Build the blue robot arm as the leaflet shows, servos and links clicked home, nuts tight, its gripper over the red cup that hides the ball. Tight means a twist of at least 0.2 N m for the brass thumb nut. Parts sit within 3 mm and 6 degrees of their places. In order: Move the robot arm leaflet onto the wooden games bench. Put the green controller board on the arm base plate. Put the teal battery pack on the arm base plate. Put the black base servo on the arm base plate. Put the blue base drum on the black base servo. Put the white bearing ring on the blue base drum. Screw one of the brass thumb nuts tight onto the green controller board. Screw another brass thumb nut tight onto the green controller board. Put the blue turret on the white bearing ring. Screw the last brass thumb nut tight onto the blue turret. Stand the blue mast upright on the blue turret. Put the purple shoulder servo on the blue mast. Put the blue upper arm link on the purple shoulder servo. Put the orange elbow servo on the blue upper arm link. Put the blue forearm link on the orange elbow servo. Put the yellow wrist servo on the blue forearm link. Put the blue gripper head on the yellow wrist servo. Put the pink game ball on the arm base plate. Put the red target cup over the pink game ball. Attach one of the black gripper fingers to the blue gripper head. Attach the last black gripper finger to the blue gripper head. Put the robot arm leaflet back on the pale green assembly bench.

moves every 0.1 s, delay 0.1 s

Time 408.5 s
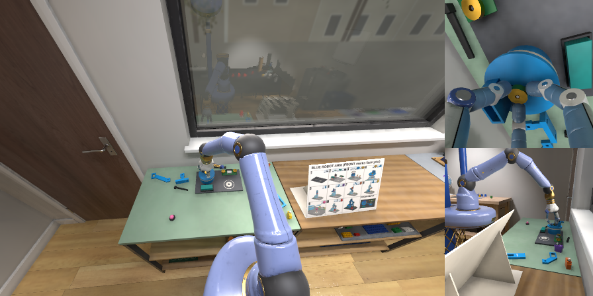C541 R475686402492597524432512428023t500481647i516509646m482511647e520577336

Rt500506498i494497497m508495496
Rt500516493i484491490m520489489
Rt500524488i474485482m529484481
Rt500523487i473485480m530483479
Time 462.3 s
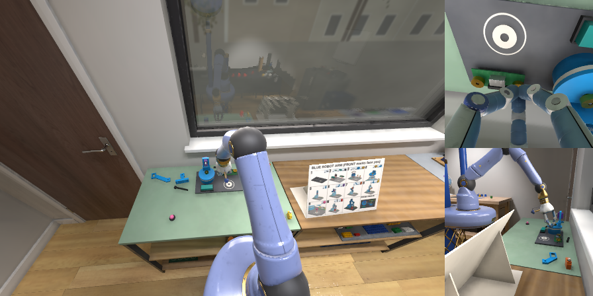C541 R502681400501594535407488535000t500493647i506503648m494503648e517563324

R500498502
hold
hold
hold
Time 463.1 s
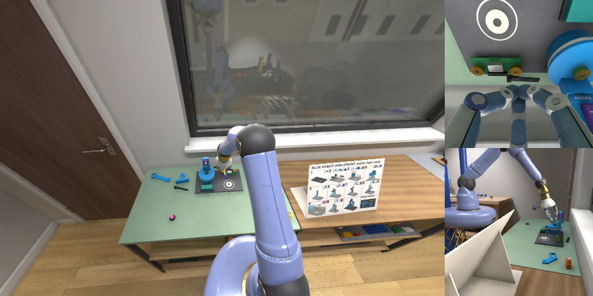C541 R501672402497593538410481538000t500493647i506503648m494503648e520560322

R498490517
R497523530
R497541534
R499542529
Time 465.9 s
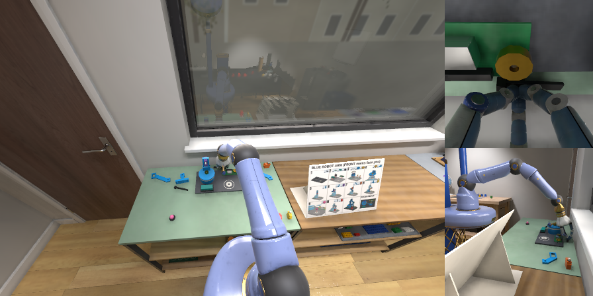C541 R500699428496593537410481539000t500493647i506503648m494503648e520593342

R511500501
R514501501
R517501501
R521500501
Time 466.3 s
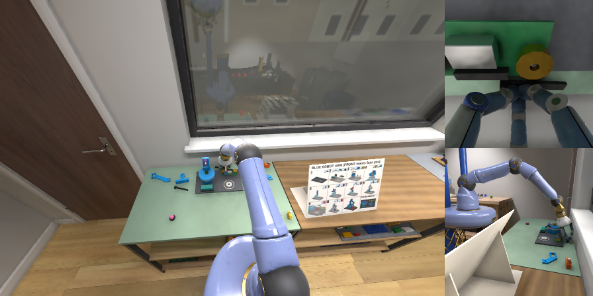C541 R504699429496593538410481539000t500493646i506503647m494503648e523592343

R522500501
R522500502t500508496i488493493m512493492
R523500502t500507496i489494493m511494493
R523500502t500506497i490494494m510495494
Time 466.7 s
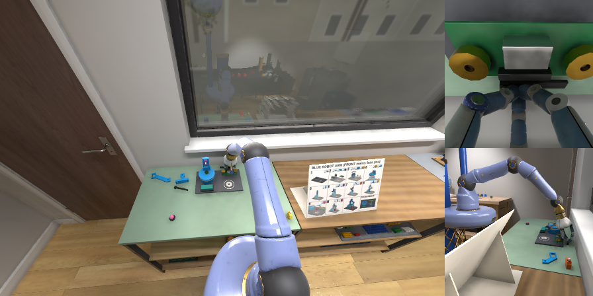C541 R513699429496593537410481539000t500493647i506503648m494503648e529591343

R523500502t500507496i489494493m511494493
R522501502t500506497i490494494m510494494
R522501501500501500500t500507496i489494493m511494493
R522500499500503500500t500508496i488493492m512493492
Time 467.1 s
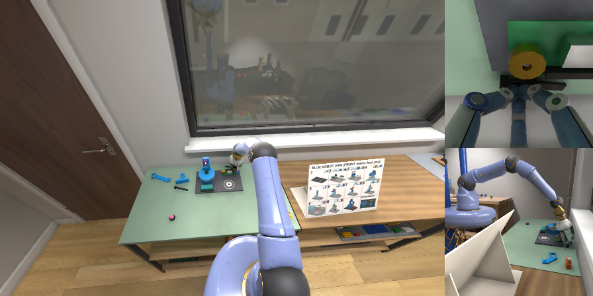C541 R523699430496593537410481539000t500493646i506503648m494503648e536591343

R522500496500507500500t500509496i487492492m514493492
R520500493500510500500t500509495m514492491
R520501491500511500500
R519501490500512500500t500509495i486492491
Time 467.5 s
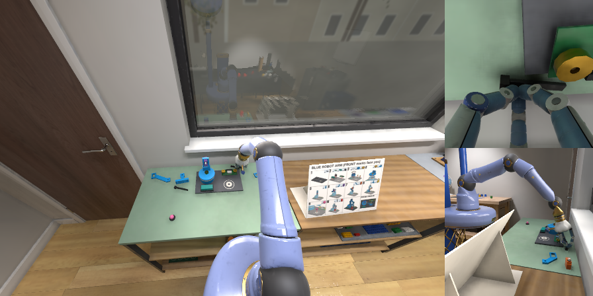C541 R533699429500593538414481547000t500493647i506503648m494503648e539589343

R518500490500512499500t500506497i490494494m511494494
R516500490500511499500t500507497i489494494
R514501490499509500500t500506497i490494494m510494494
R513501491499508500500t500507496i489494493m511494493
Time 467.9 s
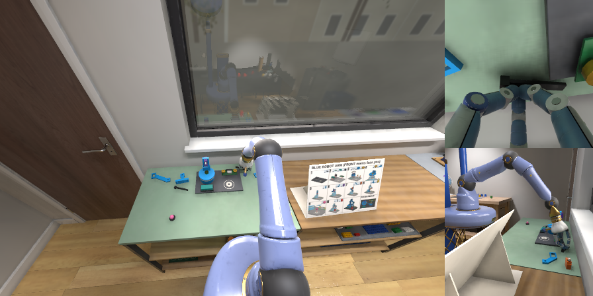C541 R541699424506592538423480561000t500493646i506503648m494503648e537586341

R511501492500507499500t500508496i488493492m513493492
R508501493500506499500t500509496i487492492
R507501494499506500500m514492491
R505500496499504500500
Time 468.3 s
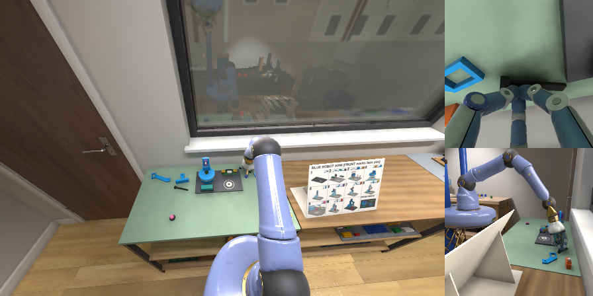C541 R546699421511592537430481569000t500493646i506504647m494503648e535584341

R503501498500502500500t500509495i486492491
R501501499
hold
hold
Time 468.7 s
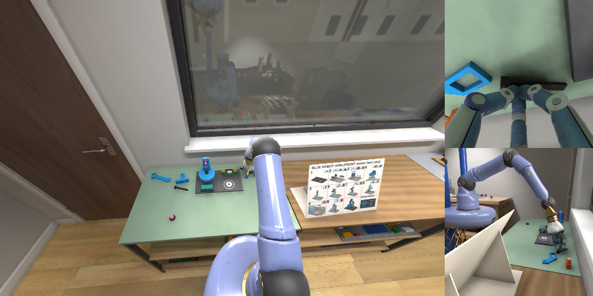C541 R547699420512593536433481572000t500494646i506504648m494503648e535583340

R500487500
R500475500
R500471500t500508496i487492492m513493492
R500475500t500509495i486492491m514492491
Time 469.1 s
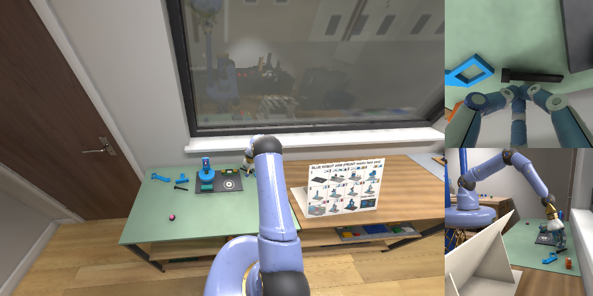C541 R547694419512593536433481572000t500493647i506504648m494503648e535580338

R500485500
hold
hold
hold
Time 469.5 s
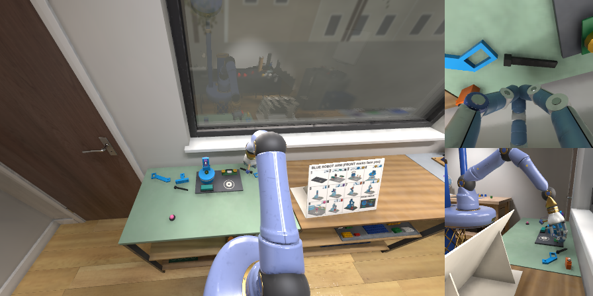C541 R547687420512593536433481572000t500493647i506504648m494503648e535575336

Rt500508496i487492492
Rt500497501i497498498m503498498
Rt500479506i522513506m479513506
Rt500446506i547527505m453528505
R500499500t500434499i553531501m446531501
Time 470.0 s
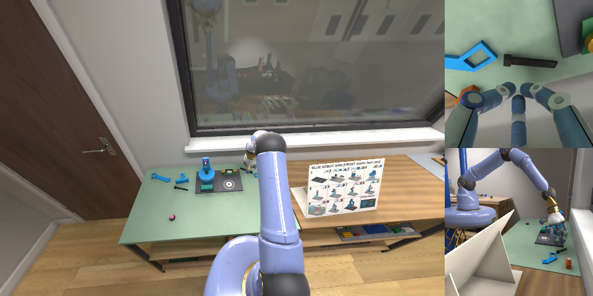C541 R547687419512593536433481572043t500469653i525514653m475515654e535576336

Ri546526493m454526493
Rt500476493
Rt500491497m487508495
Rt500496498i505503498
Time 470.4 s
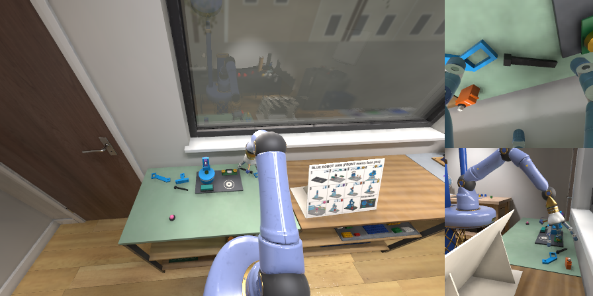C541 R547687420512593536433481572141t500421648i568539648m432539648e535575336

Rt500498499
hold
R501500500500501500500t500505500i497499500m502499500
R507500498499506503500t500513500i492496500m507496500
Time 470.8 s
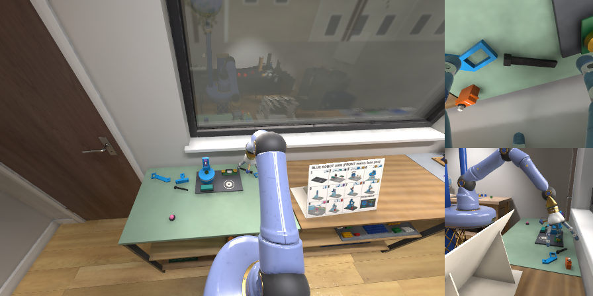C541 R547687420512593536433481572142t500418646i571541647m429541647e535575336

R513500495498513506500t500512500i490494500m510494500
R519500494498520508500t500509500i490494500m509495500
R521499494497525510500t500506500i491494500m509495499
R522499494496528511500t500505500i490495500m509495500
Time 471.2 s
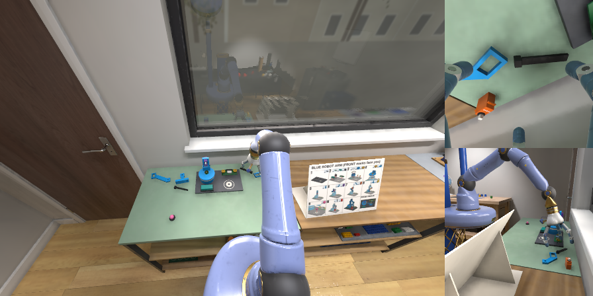C541 R553687417511595531454477586120t500432647i559534647m440535647e538576336

R521500493495530511500t500505500i490495500m509495500
R521500494495531510500t500506500i490495500m510494500
R520500495495531509500t500507500i490494500m509494500
R520500494495531508500t500508500i490494500m509494500
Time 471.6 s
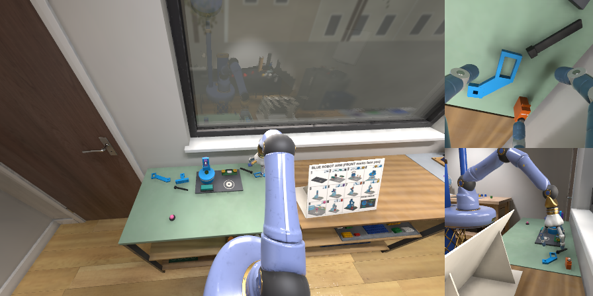C541 R562687414507598520501480598097t500440647i547528647m452528647e543578337

R521500494495531507500t500508500i490494497m510494498
R520500494494531506500t500508500i490494492m510494494
R520501494494530505500t500508500i490494488m511494490
R519502494494526504500t500509498i496498494m509495488
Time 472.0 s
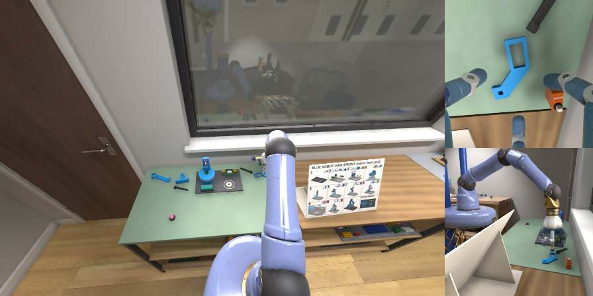C541 R571687411503599509548490587070t500450647i533520641m465520643e546583339

R519503494495523503500t500511493i497498494m504498494
R517505495496520502500t500512489i498498496m502499496
R514508496496515501500t500510490i500499500m500500499
R508511497498508501500t500507498i495497498m506497496
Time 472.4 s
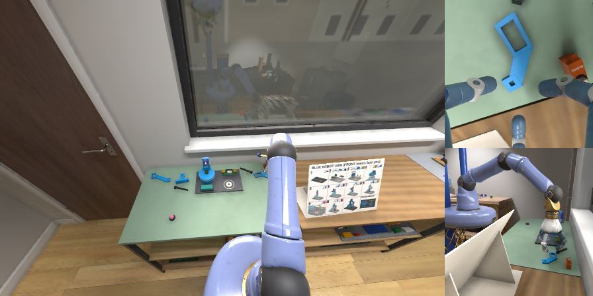C541 R579689409501600502574498567051t500464638i528516634m472516634e550589341

R503513499t500497503i499500499m501500499
R501508500t500499499
R500503500t500501496m498501501
hold
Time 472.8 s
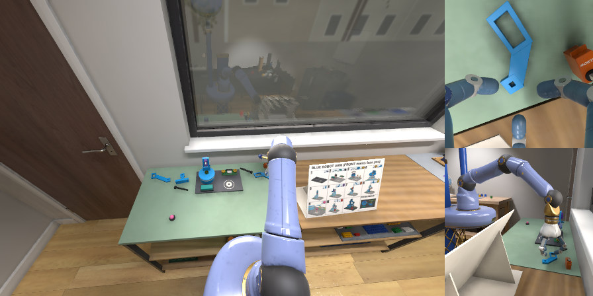C541 R580693408500600500577500564048t500466637i527516633m473516632e551593342

hold
R500511500t500500499
R500522500t500500499
R500525500
R499522499
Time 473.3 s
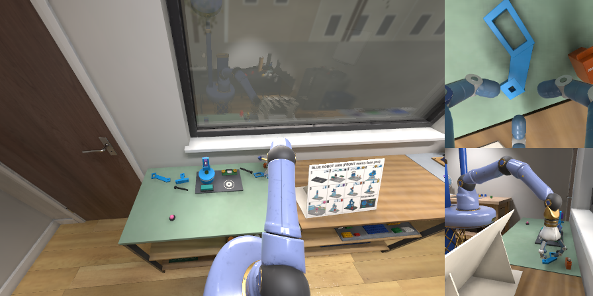C541 R580698408500600500577500564048t500468633i528516633m473516633e552596343

R499517499
R500512500
hold
R500501500500501500500
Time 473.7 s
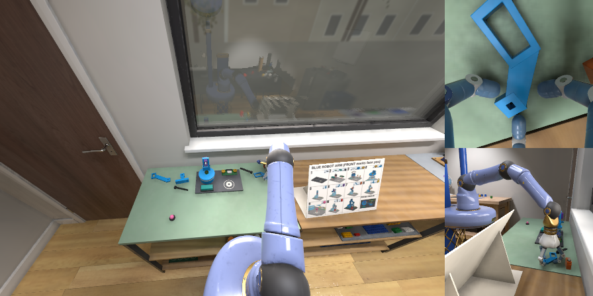C541 R580706408500600500577500564048t500468633i528516633m473516633e552601344

R500501500
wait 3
R500502500m499501500
hold
Rm499501501
hold
Ri501501501
Rt500502501i498499501m502499501
Rt500504500i496498500m504498500
